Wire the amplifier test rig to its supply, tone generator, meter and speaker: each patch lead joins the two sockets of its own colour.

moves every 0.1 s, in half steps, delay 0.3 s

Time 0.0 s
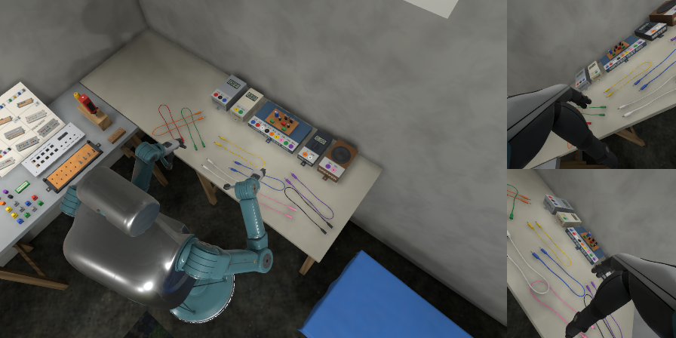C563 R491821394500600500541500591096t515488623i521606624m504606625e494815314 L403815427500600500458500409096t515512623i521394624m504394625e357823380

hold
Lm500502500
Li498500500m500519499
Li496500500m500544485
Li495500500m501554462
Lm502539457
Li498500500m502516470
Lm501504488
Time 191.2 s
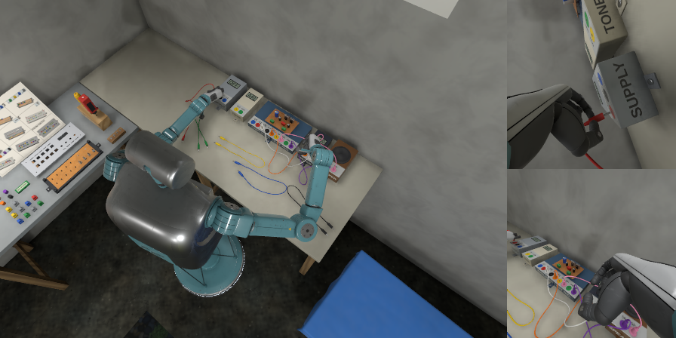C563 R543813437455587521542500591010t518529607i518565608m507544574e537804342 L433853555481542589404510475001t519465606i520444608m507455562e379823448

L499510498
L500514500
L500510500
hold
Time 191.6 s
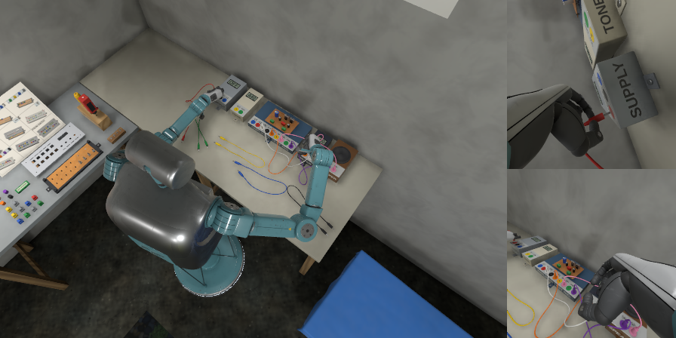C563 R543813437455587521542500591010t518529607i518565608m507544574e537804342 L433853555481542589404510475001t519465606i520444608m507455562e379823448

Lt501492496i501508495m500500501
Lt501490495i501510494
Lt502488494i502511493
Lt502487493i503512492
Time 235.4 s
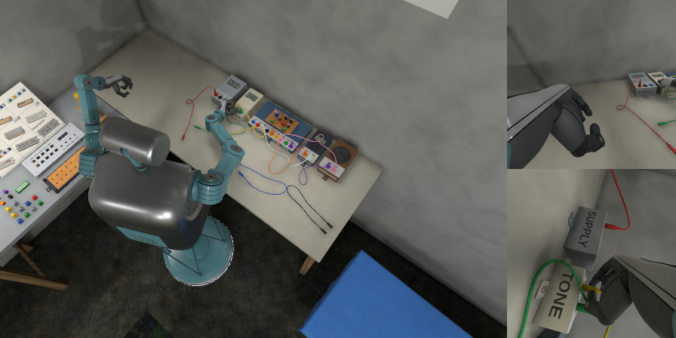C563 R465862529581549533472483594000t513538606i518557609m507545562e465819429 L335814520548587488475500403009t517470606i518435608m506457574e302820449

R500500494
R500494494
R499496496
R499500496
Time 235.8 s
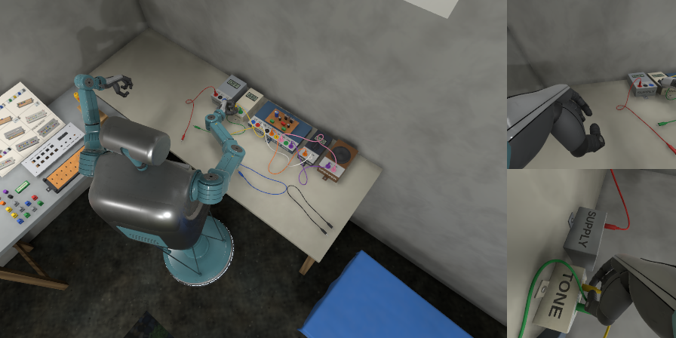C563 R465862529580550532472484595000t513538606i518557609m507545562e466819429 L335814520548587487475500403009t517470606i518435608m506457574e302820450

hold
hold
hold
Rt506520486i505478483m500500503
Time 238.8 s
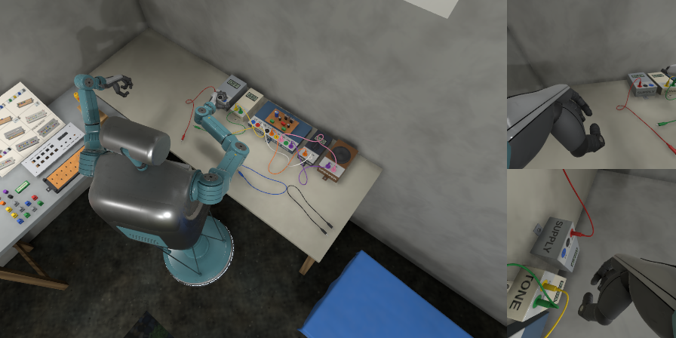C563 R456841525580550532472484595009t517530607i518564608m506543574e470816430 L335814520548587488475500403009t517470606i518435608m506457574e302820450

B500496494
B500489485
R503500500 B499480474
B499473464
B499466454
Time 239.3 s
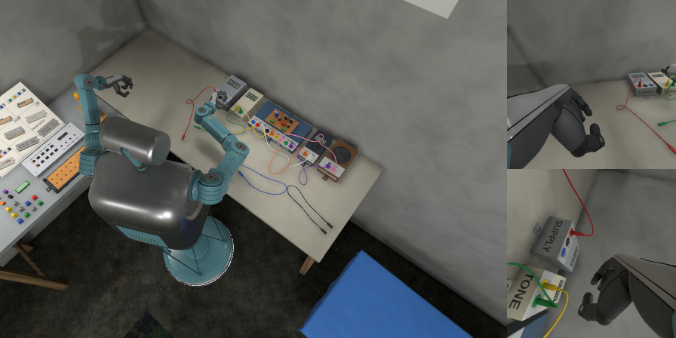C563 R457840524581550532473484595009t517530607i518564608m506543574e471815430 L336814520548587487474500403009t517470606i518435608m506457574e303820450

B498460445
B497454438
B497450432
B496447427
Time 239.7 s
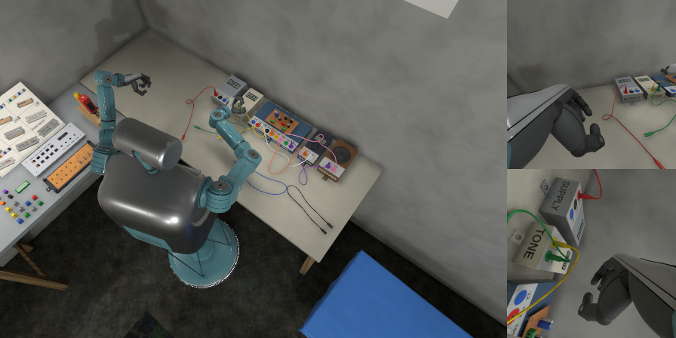C563 R482840514584550523483484597009t517530607i518564608m506543574e487815418 L362814522547587482464500407009t517470606i518435608m506457574e322820455

B496444423
B496442421
B496442421
B495443422
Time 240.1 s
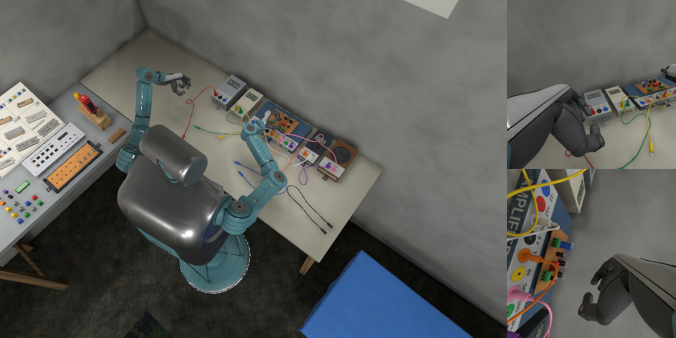C563 R529840485586550506503484599009t517530607i518564608m506543574e514815390 L413814517542587473446500416009t517470606i518435608m506457574e360820460

B495445425
B496448429
B497453435
B498458441
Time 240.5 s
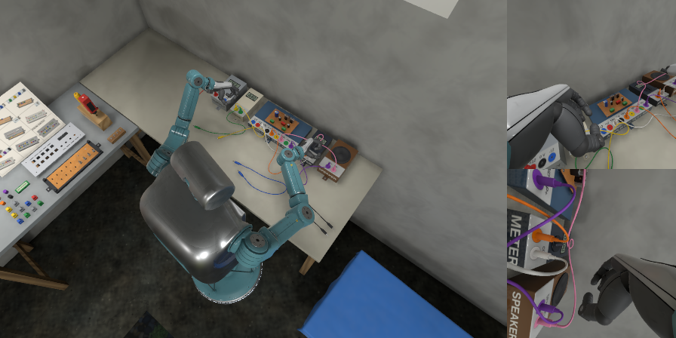C563 R576841439585550485526484595009t517530607i518564608m506543574e538815351 L470814499534587464428500431009t517470606i518435608m506457574e406820456

B498463449
B499469458
B499476468
B500484478
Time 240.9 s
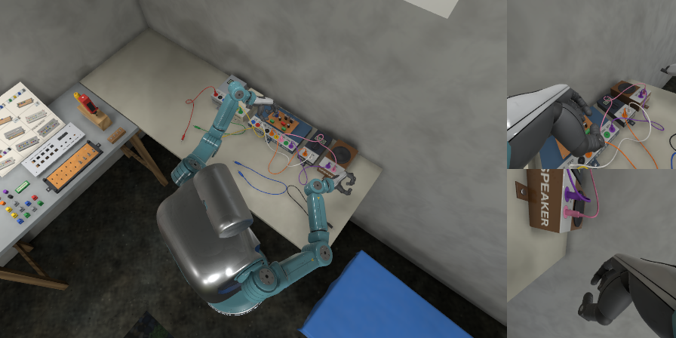C563 R607840389580550467546484587009t517530607i518564608m506543574e552815308 L518814470526587457414500449009t517470606i518435608m506457574e448820441

B500492489
hold
hold
hold
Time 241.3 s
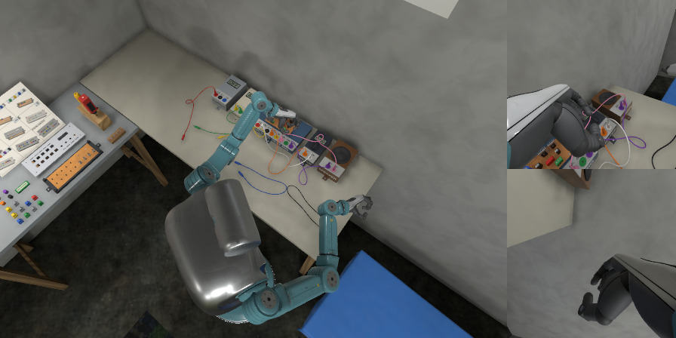C563 R616840367577550460553484583009t517530607i518564608m506543574e554815295 L534814456522587455410500456009t517470606i518435608m506457574e459820435

hold
R500498494501500502500 L503502495
R499486474508502509500 L507514475500498500500
R499472448514504517500 L516528451500496500500
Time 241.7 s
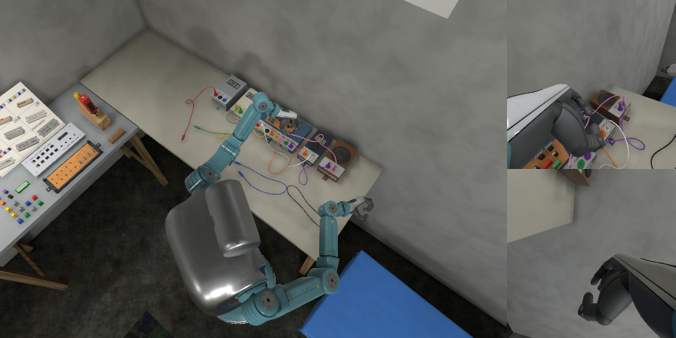C563 R616840367577550460554484583009t517530607i518564608m506543574e554815294 L534814456522587455410500456009t517470606i518435608m506457574e460820434

R501462425524506527500 L525540428500494500500
R501458416532508533500 L527544421500492500500
R503456418536510538500 L516530446
R503460421536510541500
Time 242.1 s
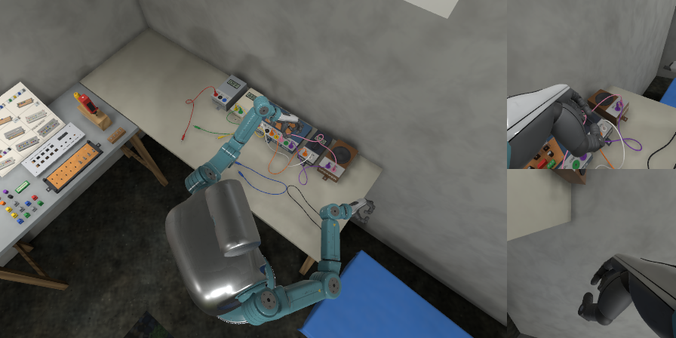C563 R616838362573557462556483581009t517530607i518564608m506543574e556816288 L536817451523587455411500455009t517470606i518435608m506457574e459824431

R504460425536510541500e509486428
R504462425536510541500e506486431
R505464427537512542500e502488435
R503466428537510542500
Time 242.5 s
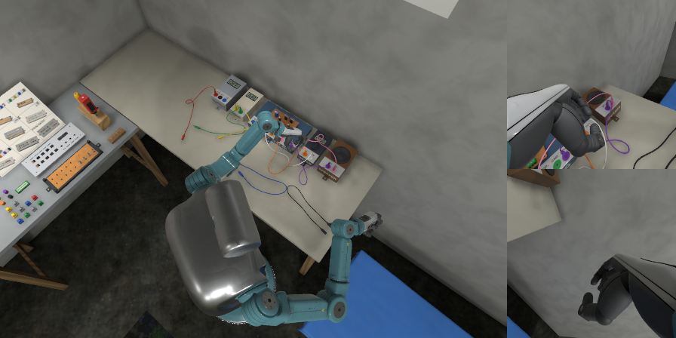C563 R616829343550584478567480572009t517530607i518564608m506543574e560815267 L540823439524587456412500452009t517470606i518435608m506457574e459830425

R503466428538510541500
R504466425538510541500
R502466424537510542500
R503466421536510541500
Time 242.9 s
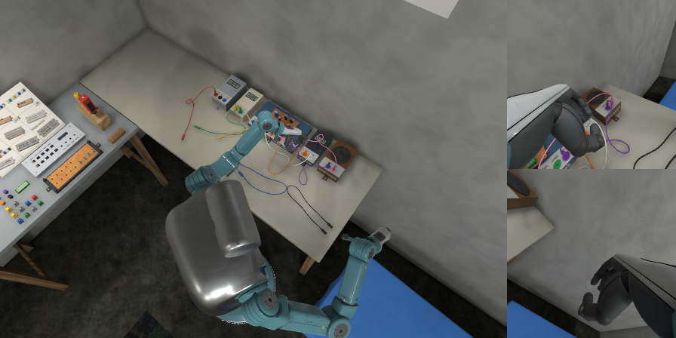C563 R615823330525597497576483563009t517530607i518564608m506543574e560813257 L540823440524587456412500452009t517470606i518435608m506457574e459830425

R503468418534510539500
R501474416532508536500
R499494426528506529500
R500514442521504521500
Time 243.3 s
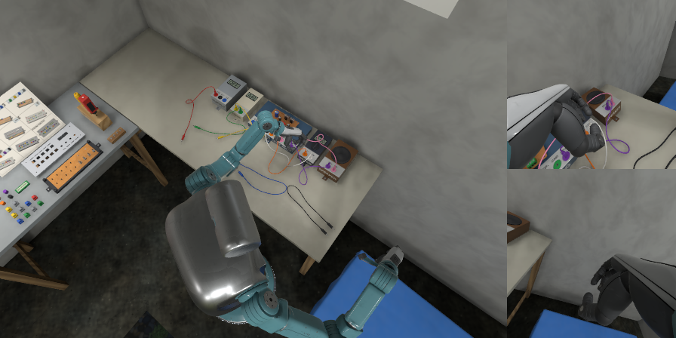C563 R615815315497597523584490553009t517530607i518564608m506543574e557811245 L540823440524587456412500452009t517470606i518435608m506457574e459830425

R499516469512502514500
hold
R500502500
hold
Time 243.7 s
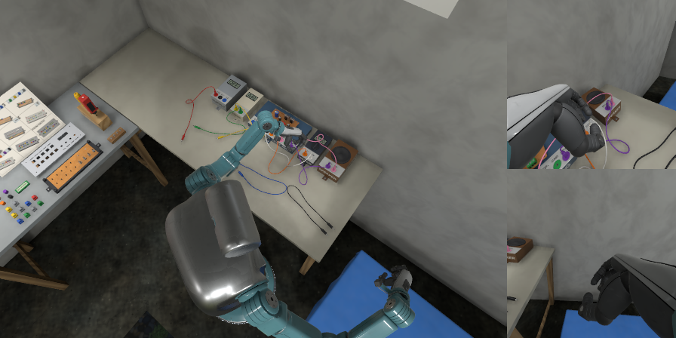C563 R614813301478588543588498547009t517530607i518564608m506543574e552811236 L540823440524587456412500452009t517470606i518435608m506457574e459830425

hold
hold
R500500503
R500502503 L498500501
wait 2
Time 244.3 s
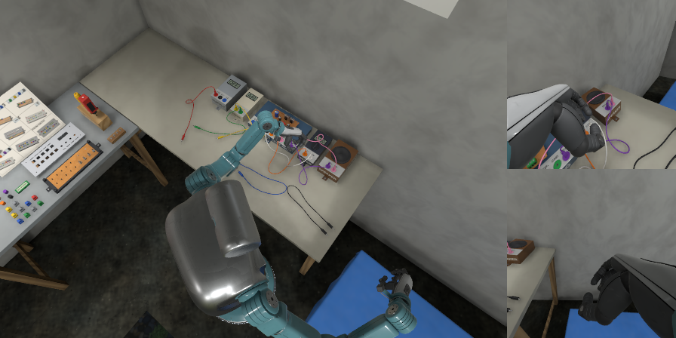C563 R614814299476586544588500547009t517530607i518564608m506543574e552812236 L540823440524587456412500452009t517470606i518435608m506457574e459830425

hold
L502502499
L508508493500498503500
L518520484497494505500
L530534471494490511500e512506487
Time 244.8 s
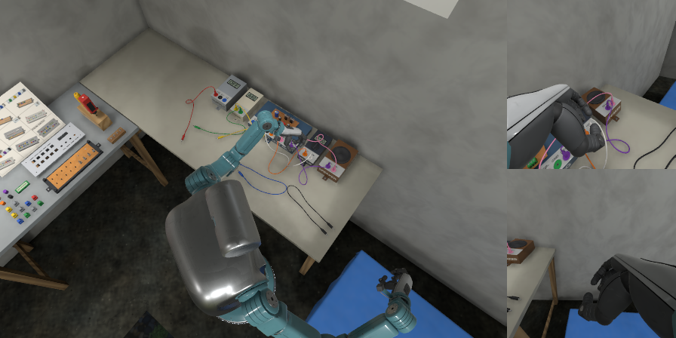C563 R614814300476586544588500547009t517530607i518564608m506543574e552812236 L539823440524587456412500452009t517470606i518435608m506457574e459830425

L541548456493486514500e514508485
L548560442495482518500e517510480
L552570428496480517500e520512474
L555574414498480515500e522514470
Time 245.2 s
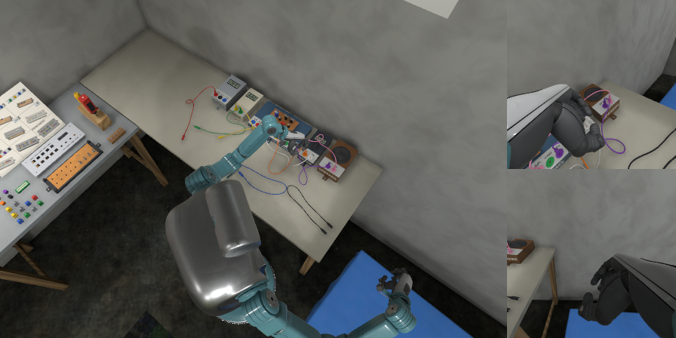C563 R614814300476586544588500547009t517530607i518564608m506543574e552812236 L544828435522587455415494447009t517470606i518435608m506457574e460831423

L553576403502478514500e524514466
L551574394505478509500e524514463
L544570387507480502500e521514460
L536564381509484498500e518514460
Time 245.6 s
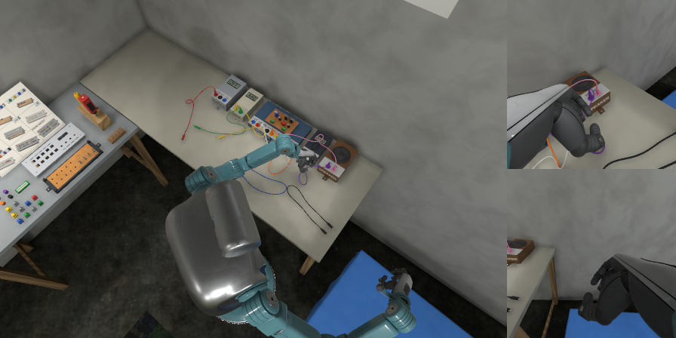C563 R614814300476586544588500547009t517530607i518564608m506543574e552812236 L555843419517588456425482436009t517470606i518435608m506457574e464833418

L531554377509488492500e520512462
L525544380508490488500e517510464
L516536385505494485500e514510467
L509526394504498483500e511508470
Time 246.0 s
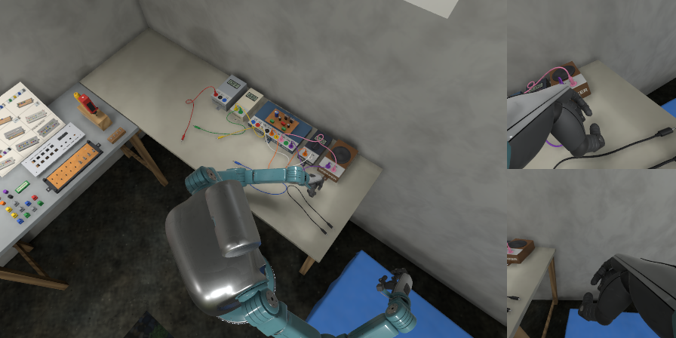C563 R614814300476586544588500547009t517530607i518564608m506543574e552812236 L564859392523591464435487425009t517470606i518435608m506457574e470837408

L502520408502500485500e507506475
L501512425501500486500e506504479
L499508445499502490500e504502486
L499504466499502493500e502502493
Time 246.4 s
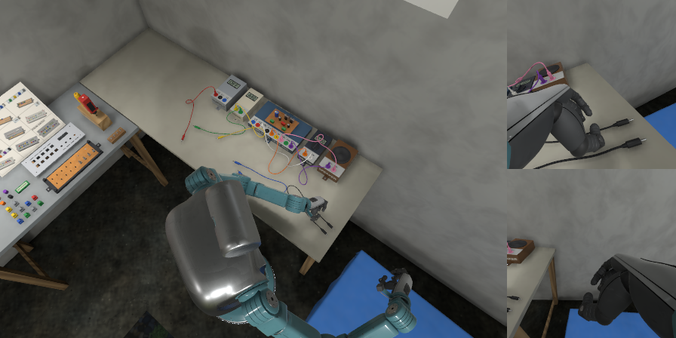C563 R614814300476586544588500547009t517530607i518564608m506543574e552812236 L567865370534589468436497423009t517470606i518435608m506457574e473838402

L498500486
hold
L500500500
hold
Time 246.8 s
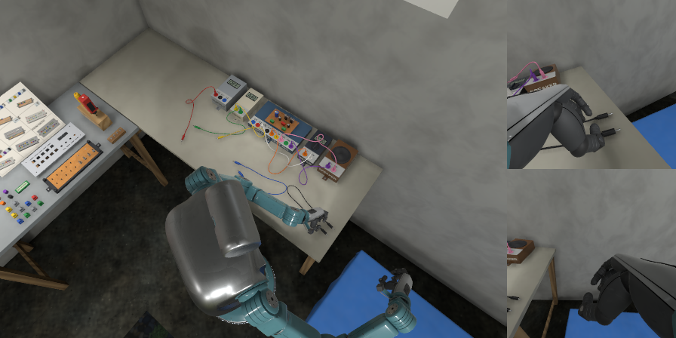C563 R614814300476586544588500547009t517530607i518564608m506543574e552812236 L567866362538587468436500423009t517470606i518435608m506457574e473839400

L500502500
L508518493
L518538484498498501500
L518550481
L514550485500498500500
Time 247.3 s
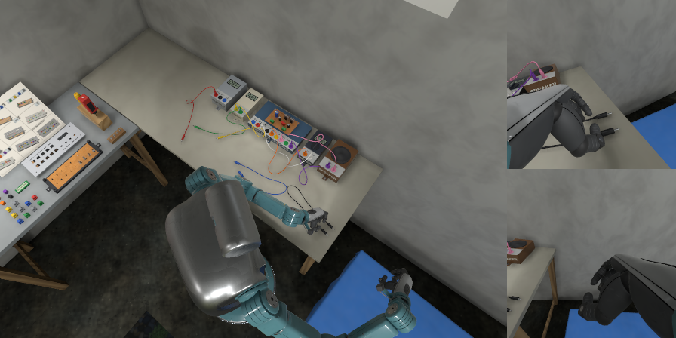C563 R614814300476586544588500547009t517530607i518564608m506543574e552812236 L568867361538587468436500424009t517470606i518435608m506457574e473839399

L505544493
L500534497
L497522497500504500500
L492510494500512500500
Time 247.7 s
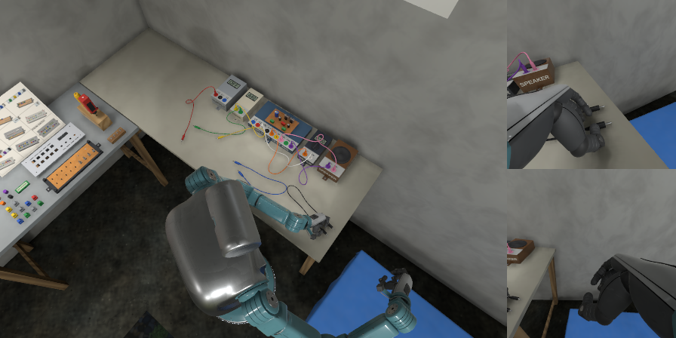C563 R614814300476586544588500547009t517530607i518564608m506543574e552812236 L571877358538587468437500423009t517470606i518435608m506457574e474840394

L492508494e496498517
L496508498500504500500e498498510
L500508500500502500500
hold
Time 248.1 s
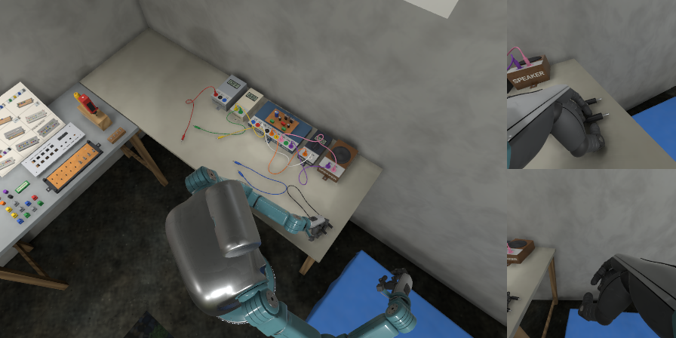C563 R614814300476586544588500547009t517530607i518564608m506543574e552812236 L569880357537587466433500426009t517470606i518435608m506457574e473840394

hold
Lt500499501i500501501
Lt500496501i501504501
hold
Lt499496500i500505500
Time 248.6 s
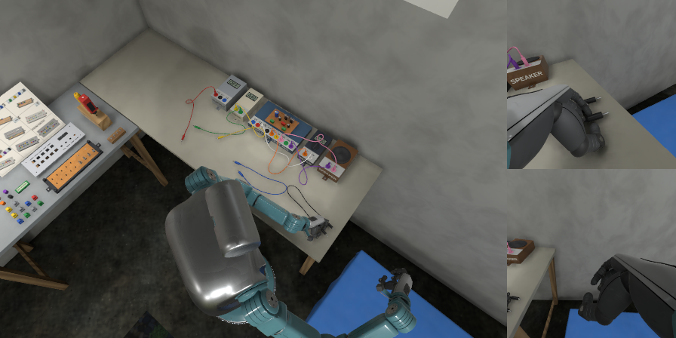C563 R614814300476586544588500547009t517530607i518564608m506543574e552812236 L569880357537586466432500427009t518470606i518436607m506457574e473840396

Li500505500
Lt499498500i500505500
Lt499500500i500500501
Lt500500499i500501499
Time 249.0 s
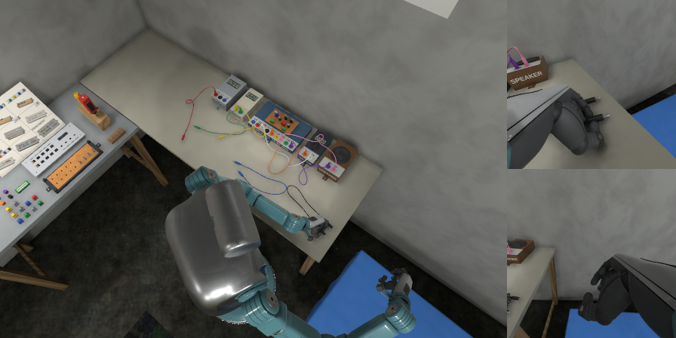C563 R614814300476586544588500547009t517530607i518564608m506543574e552812236 L569880357537586466432500427003t518467606i518440608m506457574e473840395

Lt500499498i501502498m500500497
L497504500i500502499
L497498500t499497499i500503499m500500497
L500492500i500503500m500500497
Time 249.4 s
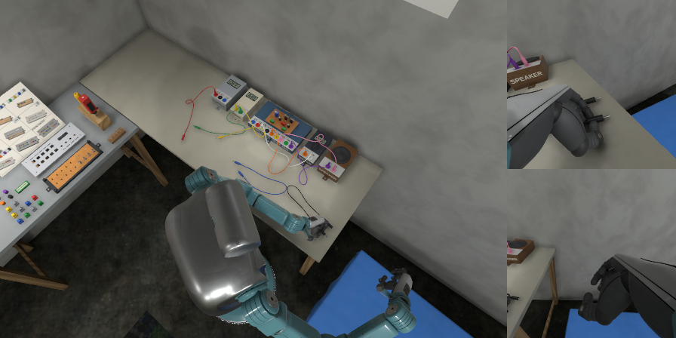C563 R614814300476586544588500547009t517530607i518564608m506543574e552812236 L570880357537586466432500427002t518466606i519442607m507457574e473840395

L500488500t500499500i500502500m500500497
L500482500i500501500m500500497
L500476500m500499498
L501470502m500499500
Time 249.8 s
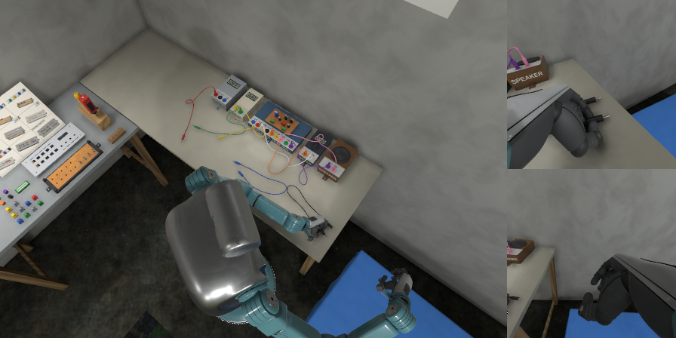C563 R614814300476586544588500547009t517530607i518564608m506543574e552812236 L569879357536587466432500427001t518466606i518443608m507457569e473840396

L501466502t500498499i501503499
L500474500
hold
hold
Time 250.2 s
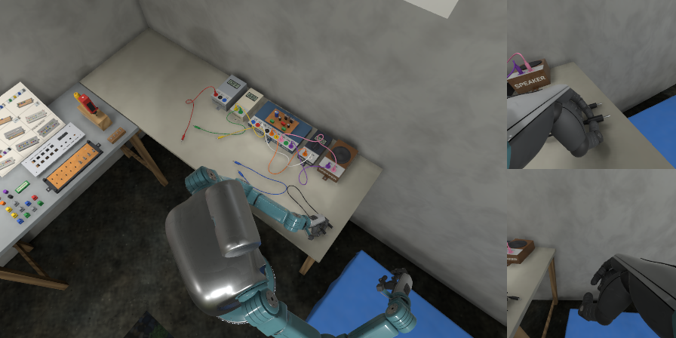C563 R614814300476586544588500547009t517530607i518564608m506543574e552812236 L569874357536587466432500427002t518466606i518443608m507456567e474840396

hold
L490478516501500502500t500497499
L478456535504502502500t500495498i500505497m500500499e490492540
L459454560505504503500t501493497i501507496m500500498e476488564
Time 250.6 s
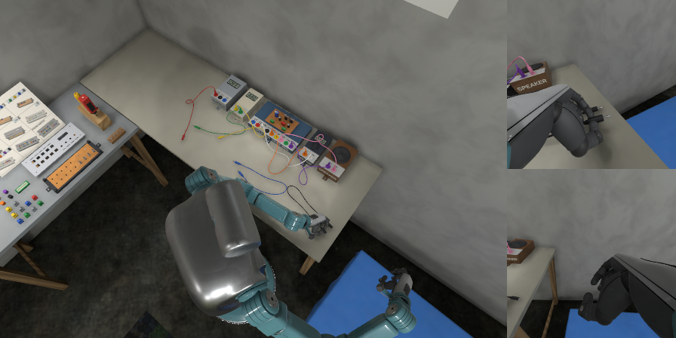C563 R614814300476586544588500547009t517530607i518564608m506543574e552812236 L569872357536587466432500427002t518466606i519443608m507456568e474839396

L444464578508506506500t501491496i502508496m500500497e458486574
L436472588511506506500t501490495i502509495m500500497e445484580
L433476590511508506500t501489494i501510494e439478580
L433480590511508506500t501487493i501512493m500499498e434470579
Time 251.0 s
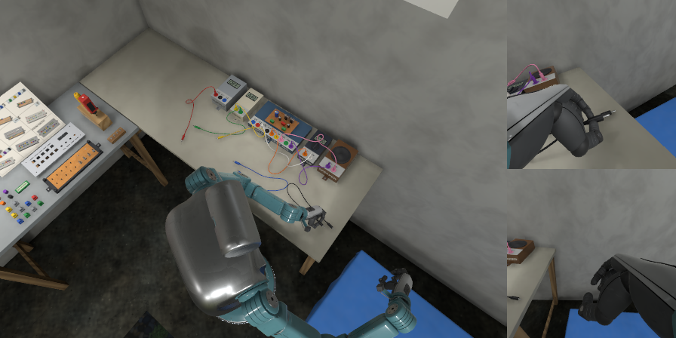C563 R614814300476586544588500547009t517530607i518564608m506543574e552812236 L561864369534589469430501428001t518465606i519444607m507456566e469837408

L432480589511508506500t502486492i503513492e431462576
L429482589511508506500e426456573
L427486587512508508500t501489494i502510494e421448571
L426486586512510508500i502511494
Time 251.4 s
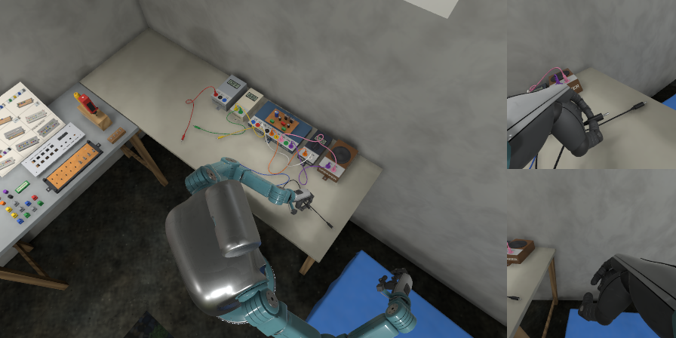C563 R614814300476586544588500547009t517530607i518564608m506543574e552812236 L547859388529592474426504432001t519465606i519444607m507455563e455831424

L426486586514510507500t500492496i500508496m500500499
L424486583512510505500t501494497i496506497
L422486581512510505500
L419486581515510505500i499506497
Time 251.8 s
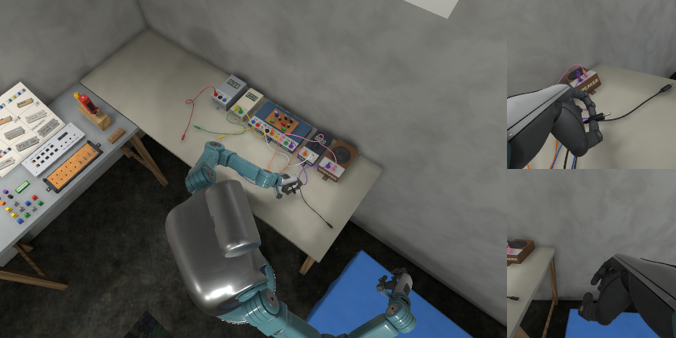C563 R614814300476586544588500547009t517530607i518564608m506543574e552812236 L533856404523595480422506437000t518465606i525445607m507455563e443822435

L418488580517510504500
L417488578517510504500
L415486577517510504500
L414488575518508503500
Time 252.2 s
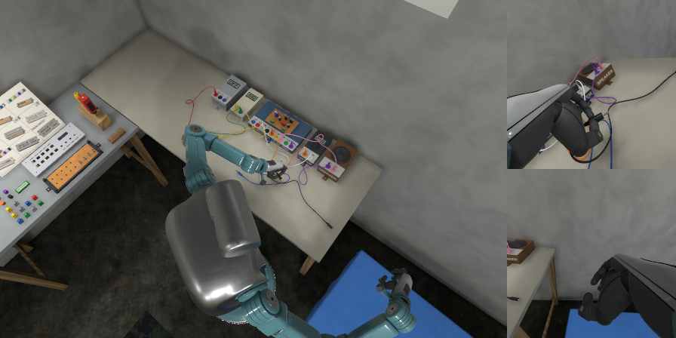C563 R614814300476586544588500547009t517530607i518564608m506543574e552812236 L516853422519598489418510444001t519465606i519444608m507455562e423802445

L414488575520508501500e474364483
L414488575521508503500
L411488575521508503500
L410490573524506503500
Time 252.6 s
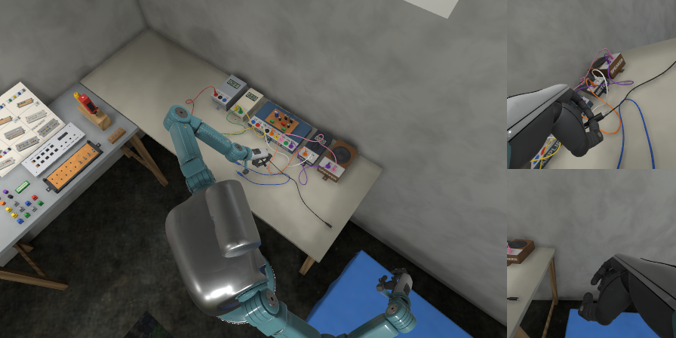C563 R614814300476586544588500547009t517530607i518564608m506543574e552812236 L499851438517599500414515451001t519465606i519444608m507455562e412771447

L412488572525504502500
L412490569527504503500
L412490569525504505500
L412490569527502506500
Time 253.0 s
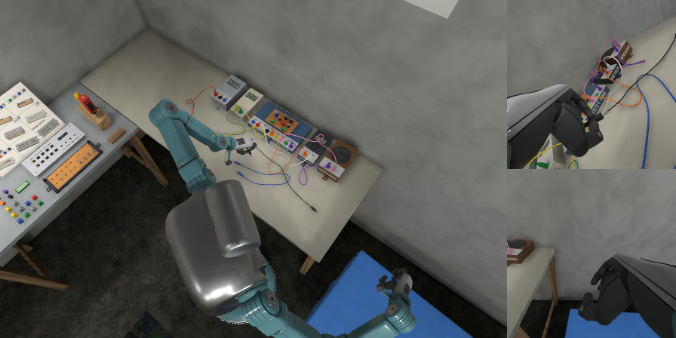C563 R614814300476586544588500547009t517530607i518564608m506543574e552812236 L480848454516598515411521459001t519465606i519444608m507455562e405752440

L413490571529500506500e465494466
L415490569529498506500e473496473
L416490571528498508500
L418490574528496510500
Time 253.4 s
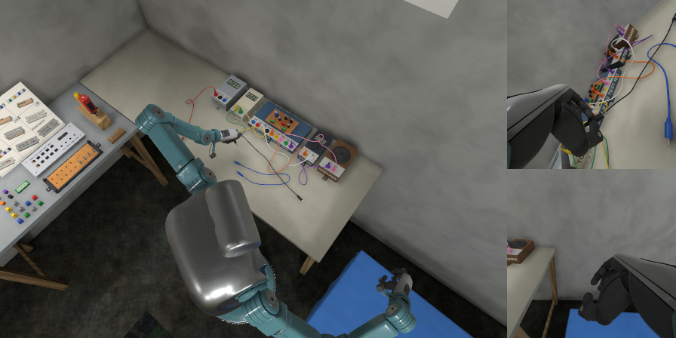C563 R614814300476586544588500547009t517530607i518564608m506543574e552812236 L462846470514593533410526465001t519465606i519444608m507455562e395749432

L420490578529494512500
L425488581529494512500
L429486583526494512500
L436486588525492513500
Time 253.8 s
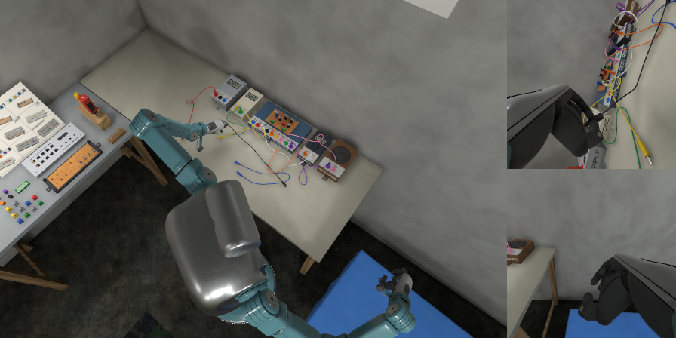C563 R614814300476586544588500547009t517530607i518564608m506543574e552812236 L444843486507585552409527468001t519465606i519444608m507455562e390749427

L447484594526490515500
L463482601524490516500t500493496i501506496m500500501
L481480606522490516500t501491495i502508495
L504480608520490514500t501489495i502509495
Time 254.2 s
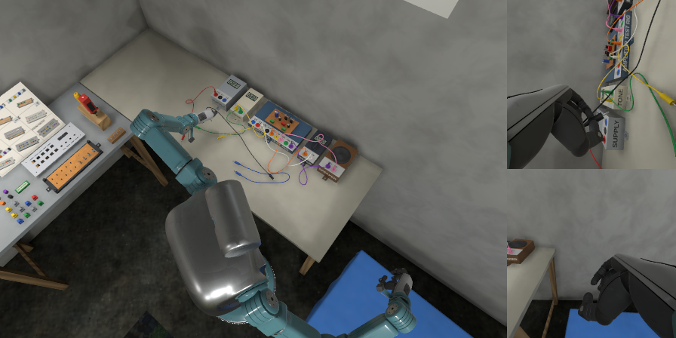C563 R614814300476586544588500547009t517530607i518564608m506543574e552812236 L428840507496572569408525469001t519465606i519444608m507455562e390752429

L525482608520488514500t501488494i502511494
L545486604517488514500t501487493i502512492
L560492599515490514500t502486492i502514491
L569506594512490514500
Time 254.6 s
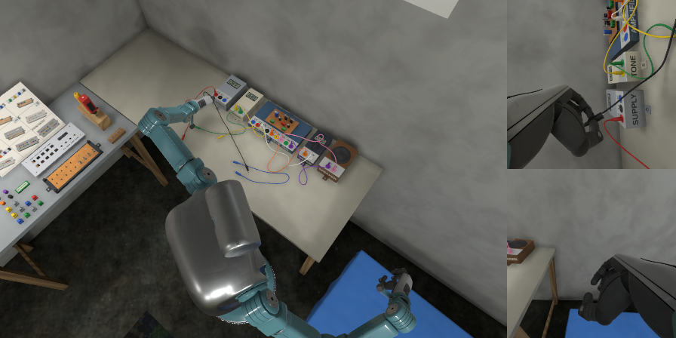C563 R614814300476586544588500547009t517530607i518564608m506543574e552812236 L426836527485562577408521466000t519465606i520444608m507455563e394758434

L570526583511490512500i503513491
L548556549507494508500t501486492
L521576518
L506574500
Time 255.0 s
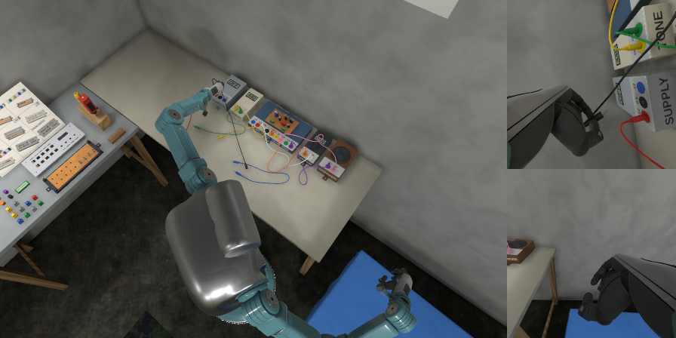C563 R614814300476586544588500547009t517530607i518564608m506543574e552812236 L439836550472551582409515460000t519465606i519444608m507455563e409774446

L503560497t500489495i502510494m500500499
L502534499t500494497i501506496
Li501506497
hold
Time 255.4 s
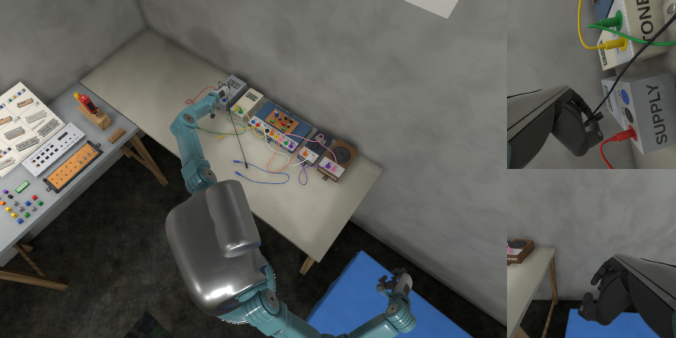C563 R614814300476586544588500547009t517530607i518564608m506543574e552812236 L442849552471549582409514460000t519465606i519444607m507455563e416784448

hold
hold
L490506501505502506500
L482510500509504511500
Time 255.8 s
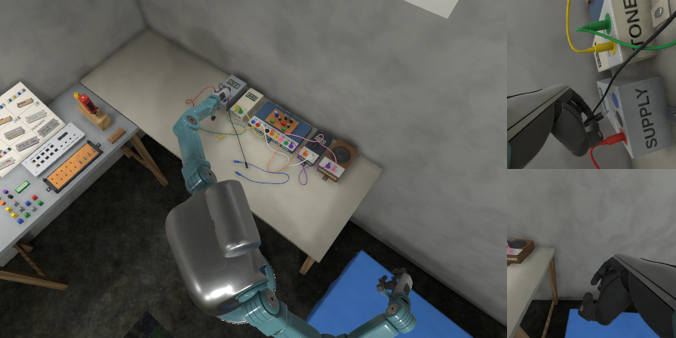C563 R614814300476586544588500547009t517530607i518564608m506543574e552812236 L442851552471549582409514460000t519465606i519444608m507455562e418787448

L481510493
L485504489
L491500489
L495500494
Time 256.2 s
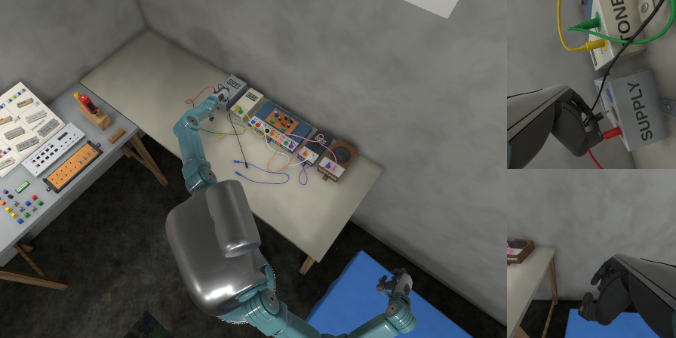C563 R614814300476586544588500547009t517530607i518564608m506543574e552812236 L439853552471545584408511462000t519465606i519444608m507455562e418788448

L499502496
hold
hold
hold
